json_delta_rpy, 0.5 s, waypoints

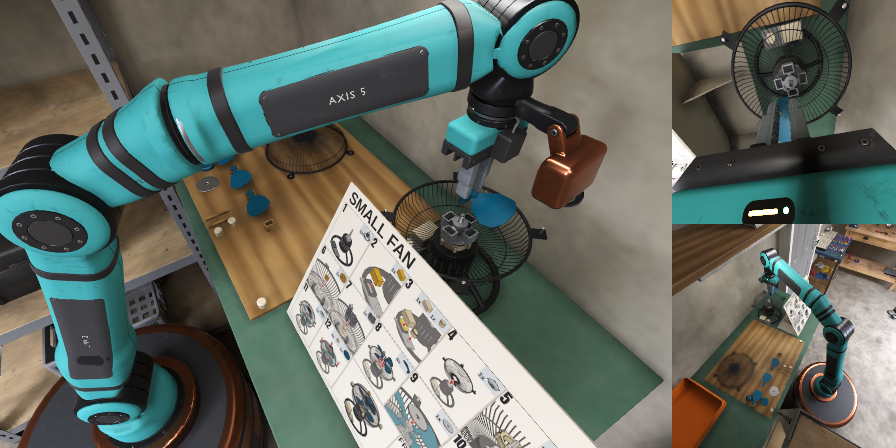R 754 -266 256, -1 1 -100, 100 6 -1, 15. Base. Camera 385 -523 637, 31 59 -74, 86 -51 -5

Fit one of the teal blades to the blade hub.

{"arm": {"position": {"x": 14.7, "y": -20.2, "z": -61.7}, "rotation": {"roll": -0.5, "pitch": -0.5, "yaw": 0.3}, "grip": 0.00}, "base": {"forward": 0.1, "left": 0.0, "turn_left": 0.0}}
